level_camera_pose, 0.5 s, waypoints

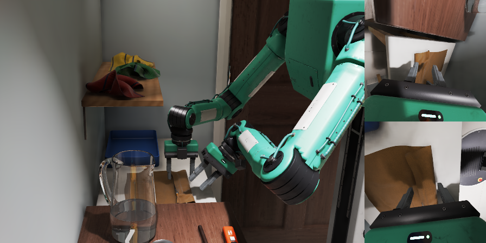R 7 582 1259, 0 100 0, 100 0 10, 66. L 62 550 1143, -68 73 -7, -73 -68 -7, 37. Base. Camera 618, 1 30 96, 100 -2 0
R502646565500600500600500510066 L516638536432573493427432493037 B500500500

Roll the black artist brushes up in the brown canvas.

R502648565500600500600500509066 L494640535430571493429430493037
